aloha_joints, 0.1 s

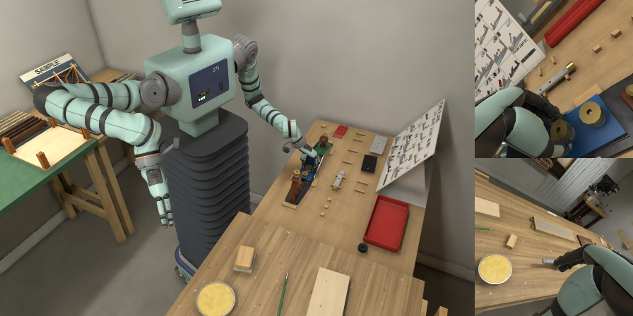R joints 30 114 -28 118 -122 73 -136, 396 -466 420, 0 0 -100, 87 -50 0, 81, tips 13 -10 103, 18 89 104, 3 90 105. L joints -10 20 -17 112 13 -84 76, 345 279 43, 0 -1 -100, -88 -47 1, 21, tips 13 -22 104, 21 -55 106, 5 -56 105. Torso joints 432. Base. Camera 972 -768 1081, -55 54 -63, 72 69 -5
[-0.176, 0.357, -0.299, 1.955, 0.233, -1.471, 1.328, 0.26, 0.013, -0.022, 0.104, 0.021, -0.055, 0.106, 0.005, -0.056, 0.105, 0.524, 1.983, -0.485, 2.055, -2.123, 1.278, -2.382, 1.00, 0.013, -0.010, 0.103, 0.018, 0.089, 0.104, 0.003, 0.090, 0.105, 0.432, 0.000, 0.000, 0.000]

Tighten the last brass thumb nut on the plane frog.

[-0.172, 0.259, -0.269, 1.938, 0.149, -1.560, 1.419, 0.06, 0.014, -0.040, 0.099, 0.018, -0.046, 0.102, 0.005, -0.048, 0.102, 0.525, 1.983, -0.483, 2.059, -2.126, 1.282, -2.381, 1.00, 0.013, -0.010, 0.103, 0.018, 0.089, 0.104, 0.003, 0.090, 0.105, 0.432, 0.000, 0.000, 0.000]
